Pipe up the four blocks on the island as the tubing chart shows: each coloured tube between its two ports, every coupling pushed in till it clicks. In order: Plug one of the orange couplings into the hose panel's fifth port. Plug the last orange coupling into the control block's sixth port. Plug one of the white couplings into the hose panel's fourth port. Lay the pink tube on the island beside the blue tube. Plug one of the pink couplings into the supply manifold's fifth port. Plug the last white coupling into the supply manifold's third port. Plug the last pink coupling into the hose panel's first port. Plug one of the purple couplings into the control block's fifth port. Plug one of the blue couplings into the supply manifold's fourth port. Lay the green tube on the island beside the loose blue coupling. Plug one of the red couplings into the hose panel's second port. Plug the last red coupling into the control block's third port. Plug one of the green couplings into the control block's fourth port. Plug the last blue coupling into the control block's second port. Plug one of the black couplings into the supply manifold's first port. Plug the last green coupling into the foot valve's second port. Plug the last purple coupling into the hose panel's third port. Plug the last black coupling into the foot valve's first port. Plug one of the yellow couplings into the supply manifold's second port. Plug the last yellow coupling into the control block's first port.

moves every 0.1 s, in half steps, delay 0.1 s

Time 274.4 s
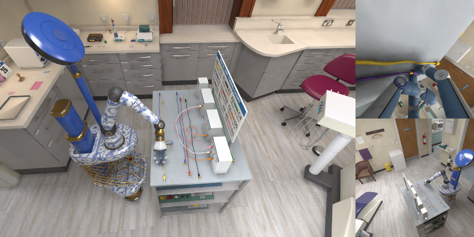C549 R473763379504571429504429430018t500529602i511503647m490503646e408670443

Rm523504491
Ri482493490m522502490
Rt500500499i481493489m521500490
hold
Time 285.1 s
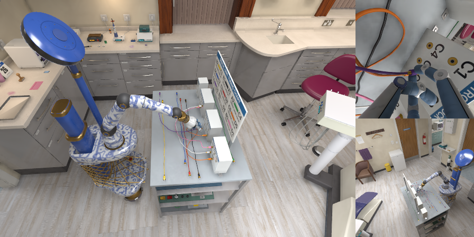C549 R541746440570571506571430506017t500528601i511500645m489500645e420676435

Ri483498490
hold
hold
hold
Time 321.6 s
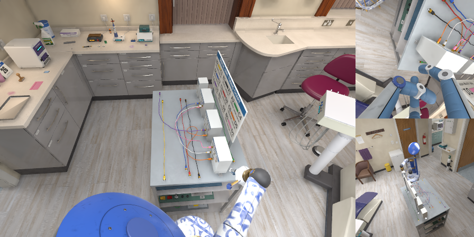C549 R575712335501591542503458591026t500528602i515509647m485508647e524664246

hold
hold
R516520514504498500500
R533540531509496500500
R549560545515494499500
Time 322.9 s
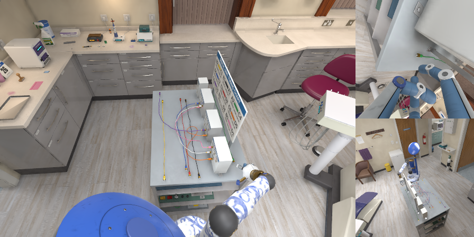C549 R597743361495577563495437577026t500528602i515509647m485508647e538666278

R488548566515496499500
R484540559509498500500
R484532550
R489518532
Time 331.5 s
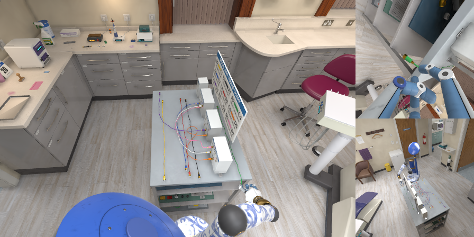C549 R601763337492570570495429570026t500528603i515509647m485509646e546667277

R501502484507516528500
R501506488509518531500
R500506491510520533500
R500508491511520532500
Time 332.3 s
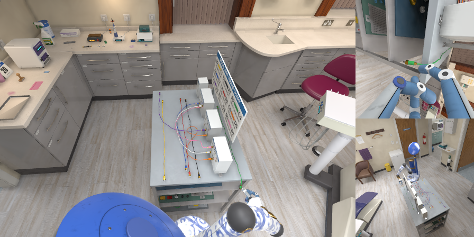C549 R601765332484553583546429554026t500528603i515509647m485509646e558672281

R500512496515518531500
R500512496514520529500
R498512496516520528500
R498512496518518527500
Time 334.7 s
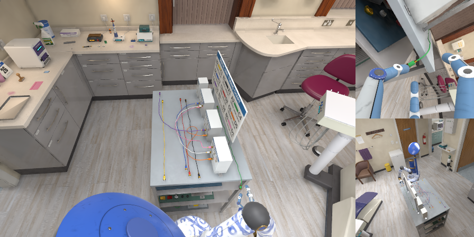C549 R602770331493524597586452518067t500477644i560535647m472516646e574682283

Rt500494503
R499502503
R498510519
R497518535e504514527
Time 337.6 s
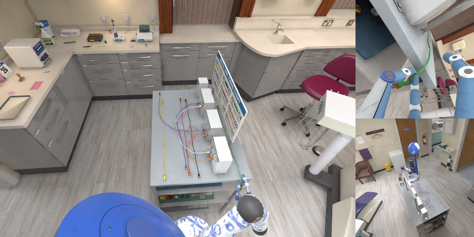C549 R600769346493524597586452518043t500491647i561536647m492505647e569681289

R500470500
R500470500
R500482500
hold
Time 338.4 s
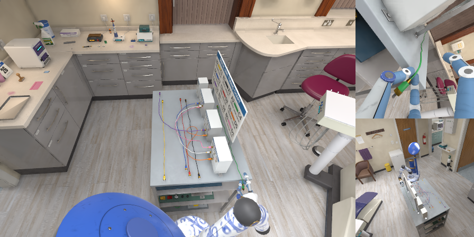C549 R600762346493523597585451518043t500491647i561536647m492505647e564677285

hold
hold
hold
hold
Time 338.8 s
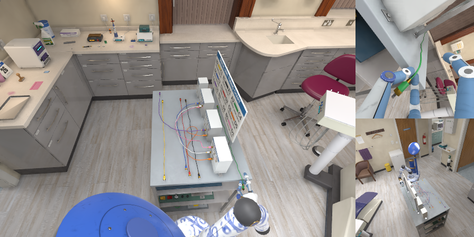C549 R600762346493523597585451518043t500491647i561536647m492505647e564677285

hold
hold
hold
hold
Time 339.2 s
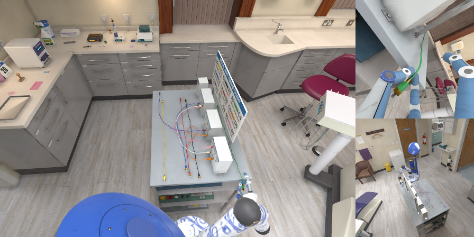C549 R600762346493523597585451518043t500491647i561536647m492505647e564677285

hold
hold
Ri496497500
Ri481489502
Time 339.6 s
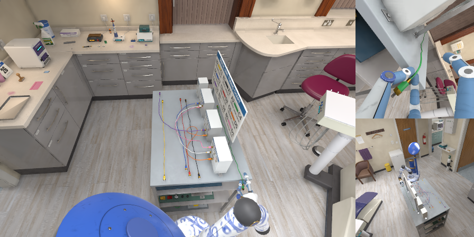C549 R600762346493523597585451518043t500491647i561536647m492505647e564677285

Ri477486502
Ri484491503
Ri487492503
Ri487492502
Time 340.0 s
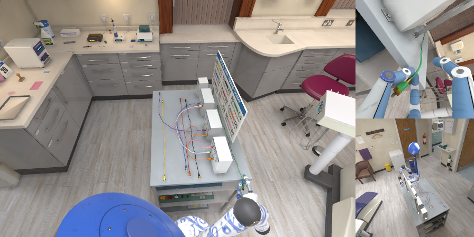C549 R600762346493523597585451518027t500491647i541524649m492505647e564677285

Ri485491500
Ri484490499
Ri484491497
Ri484491497
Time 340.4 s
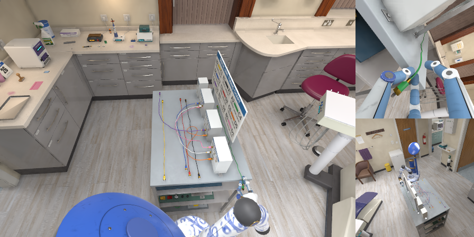C549 R600762346493523597585451518015t500491647i526515651m492505647e564677285

Ri486492496
hold
Ri496498498
Ri497498499
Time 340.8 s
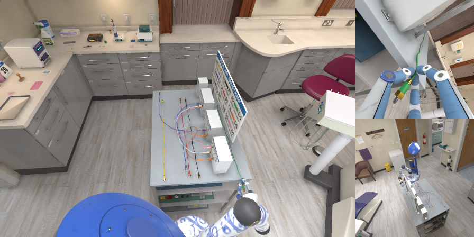C549 R600762346493523597585451518003t500491647i510506648m492504647e564677285

hold
hold
hold
hold
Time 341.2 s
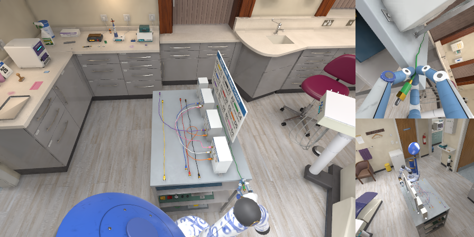C549 R600762346493523597585451518003t500491647i509505648m492504647e564677285

hold
hold
hold
hold
R502472495
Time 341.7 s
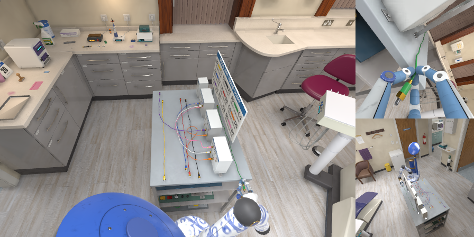C549 R600762346493523597585451518003t500491647i509505648m492504647e564677285

R503442492
R503420487503500501500
R504414489
R505410488
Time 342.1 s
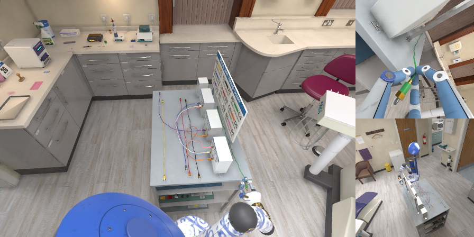C549 R601750344493522597586451517003t500491647i509505648m492504647e557672280

R503408487503500501500
R505408487
R505410487504500500500
R505408487
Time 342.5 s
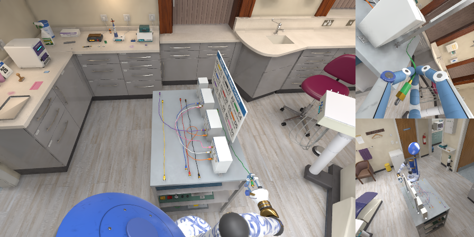C549 R602730342493522597586451517003t500491647i509505648m492504647e545666270

R503408487
R503406487504498500500
R503406487
R502404486506500499500
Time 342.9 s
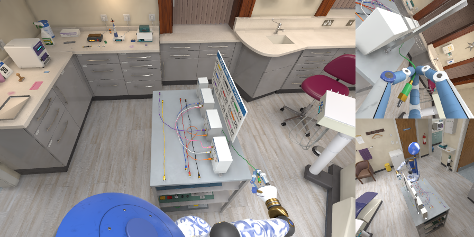C549 R603708339493519598586451516003t500491647i509505648m492504647e534664261

R499402485507500501500
R498398483509498500500
R498396483509498500500
R496394482510498502500
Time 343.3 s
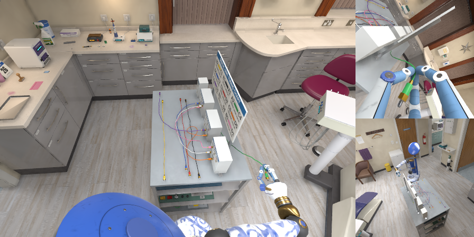C549 R602689336492515599586450515003t500491647i509505648m492504647e530663258

R495392480512498501500
R495392480513498500500
R496394482512498501500
R494394483512498501500
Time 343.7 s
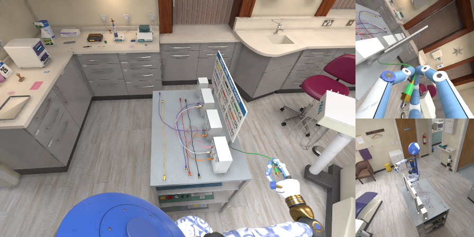C549 R601663331490508599586450512003t500491647i509505648m492505647e527663256

R494394483513498500500
R493394481513498500500
R491396482513498503500
R484396481513496503500
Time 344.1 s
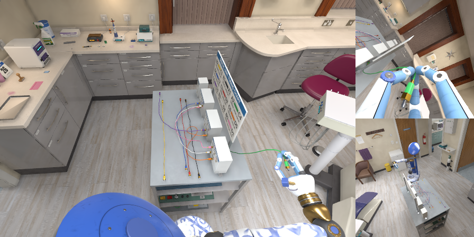C549 R600643327489501599586450510003t500491647i509505648m492505647e528663256

R474400479514494502500
R464406477516494501500
R455412477516494501500
R446416477514494502500
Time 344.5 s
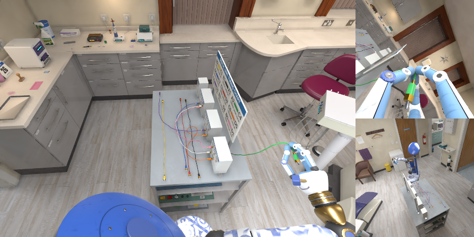C549 R593622323486492599586451509003t500491647i509505648m492505647e530663257

R442422477514494502500
R435430476514492502500
R431434474514492502500
R430434476514492502500
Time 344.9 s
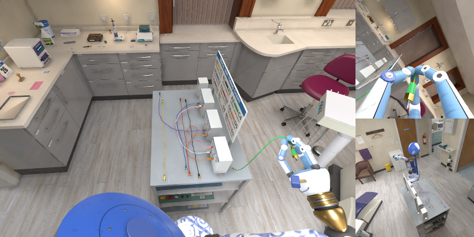C549 R580606317481483597587451508003t500491647i509505648m492505647e527663255

R430434476513492503500
R430434476513492503500
R433436477513492503500
R443446479512494501500
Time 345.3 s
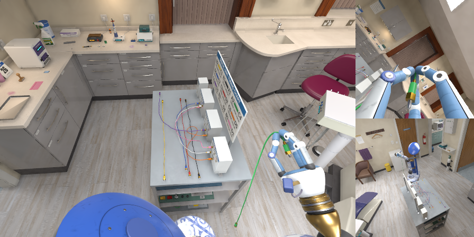C549 R565591312476475594587452509003t500491647i509505648m492505647e522664251

R456458484510494502500
R476478492
R492492497
R500498500502500499500
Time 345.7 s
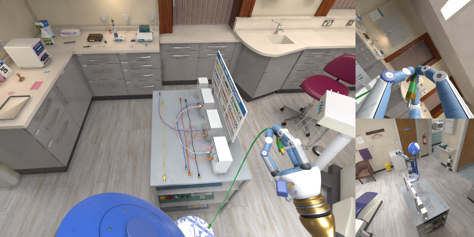C549 R557584309474470592588453509003t500491647i509505648m492504647e520664250

hold
hold
hold
hold
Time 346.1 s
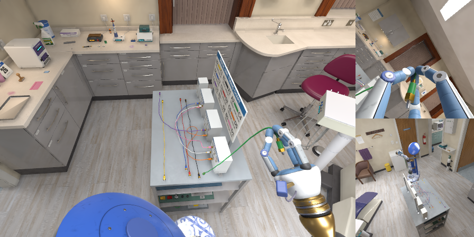C549 R557584309474469591587452509003t500491647i509505648m492504647e520664249

hold
hold
hold
hold
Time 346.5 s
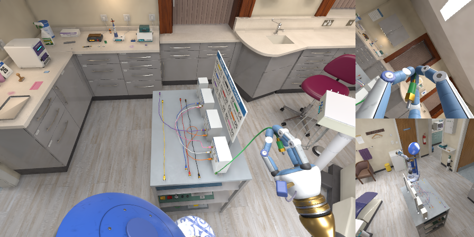C549 R557584309474469591587452509003t500491647i509505648m492504647e520664249

hold
hold
hold
hold
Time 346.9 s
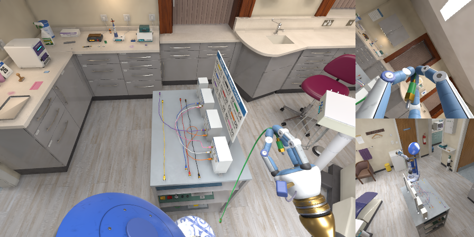C549 R557584309474469591587452509003t500491647i509505648m492504647e520664249

hold
hold
hold
hold
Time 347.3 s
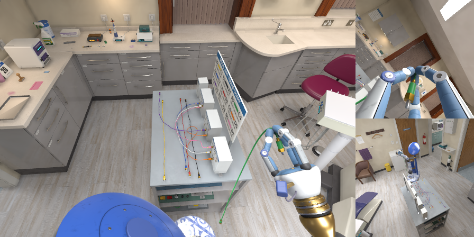C549 R557584309474469591587452509003t500491647i509505648m492504647e520664249

hold
hold
hold
hold
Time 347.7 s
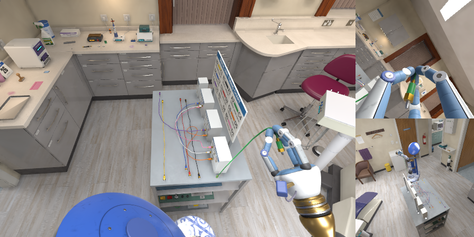C549 R557584309474469591587452509003t500491647i509505648m492504647e520664249

hold
hold
hold
hold
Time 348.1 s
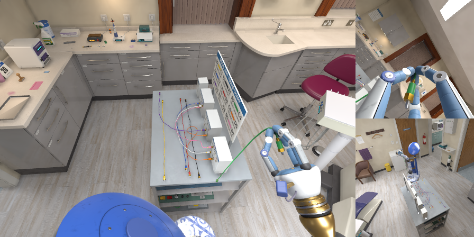C549 R557584309474469591587452509003t500491647i509505648m492504647e520664249

hold
hold
hold
hold
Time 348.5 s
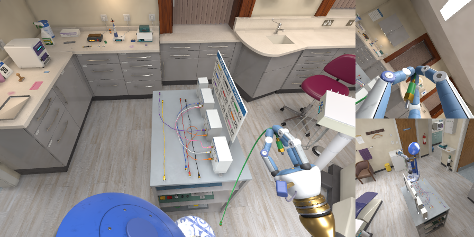C549 R557584309474469591587452509003t500491647i509505648m492504647e520664249

B499501500
hold
B498501500
B498502499
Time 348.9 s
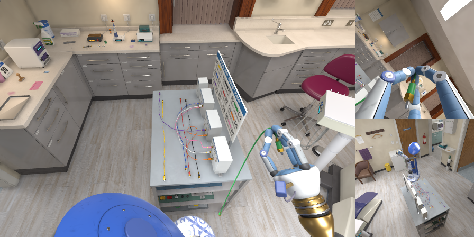C549 R556584309474469591587452509003t500491647i509505648m492504647e520664249

B498502499
B498502500
B498502500
B497503499
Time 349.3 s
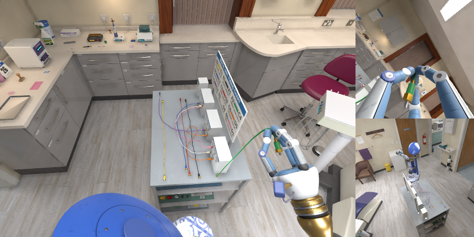C549 R556584308474469591587452509003t500491647i509505648m492504647e519664249

B497503499
B497503500
B497503500
B496503499
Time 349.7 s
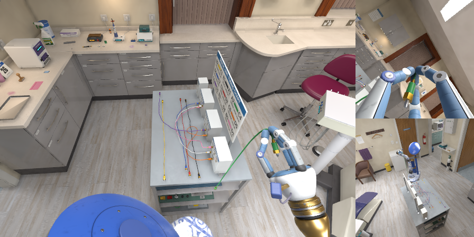C549 R554584308474469592587452509003t500491647i509505648m492504647e516664249

B496503499
B496503499
B496504499
B496504500
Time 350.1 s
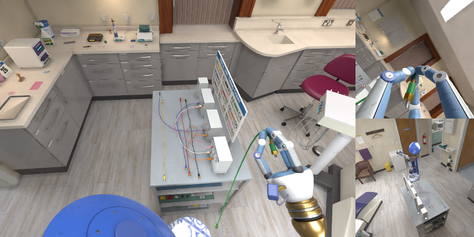C549 R552584307474469592587452509003t500491647i509505648m492504647e515664248

B496504500
B496504499
B496504499
B496503499
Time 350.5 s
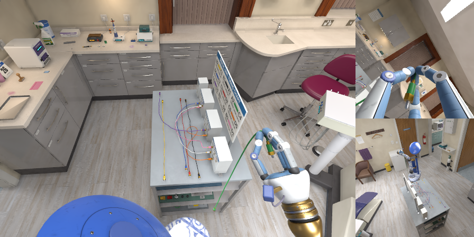C549 R550584307474469592587452508003t500491647i509505648m492504647e513664248

B496503499
B496504499
B496504500
B496503500
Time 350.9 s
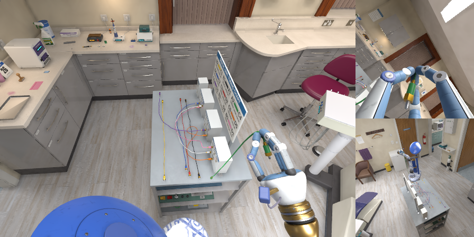C549 R548584306475469592587452508003t500491647i509505648m492504647e510664247

B496503499
B497504499
B497504499
B497503500
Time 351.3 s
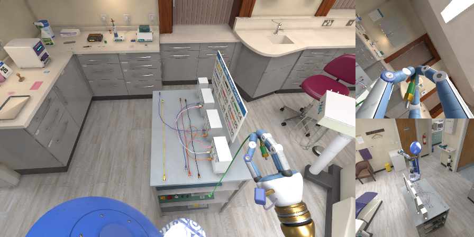C549 R546584306475469592587452508003t500491647i509505648m492504647e508664246

B497502500
B497502499
B497502499
B498502500
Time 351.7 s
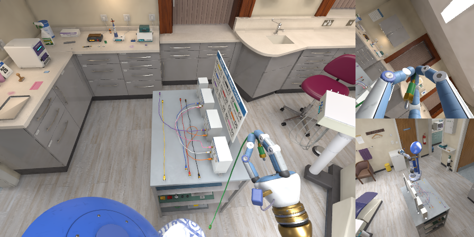C549 R544584305475469592588452508003t500491647i509505648m492504647e507664246

B498502500
B498502500
hold
B499501499
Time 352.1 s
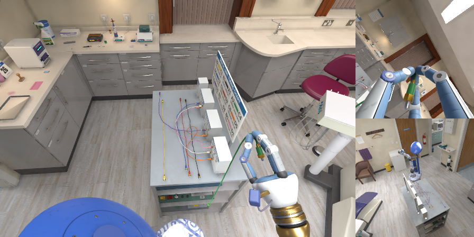C549 R543584305475469592587452508003t500491647i509505648m492504647e505664246

hold
B499501500
hold
hold
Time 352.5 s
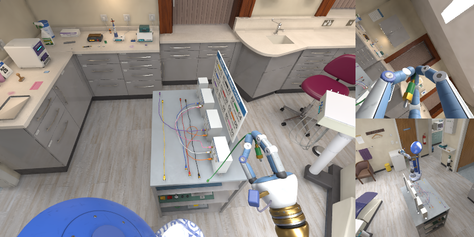C549 R543584305475469592588452508003t500491647i509505648m492504647e505664246

hold
B500501500
hold
B498501500
